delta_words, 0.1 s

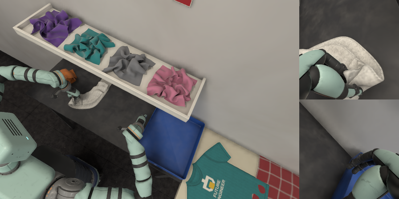R 46 870 286, 4 100 8, 46 -9 89, 68, tips 12 -1 105, 18 79 105, 3 79 105. L -366 929 450, -36 93 -4, -93 -36 -9, 3, tips 13 -27 106, 18 -43 106, 4 -43 106. Base. Camera 1776, 10 89 45, 99 -12 0

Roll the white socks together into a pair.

R right 0t500500500i500500500m500500500 L right 4 up 1 tipleft 8 close 3t501484495i499507497m500505498 B500500500
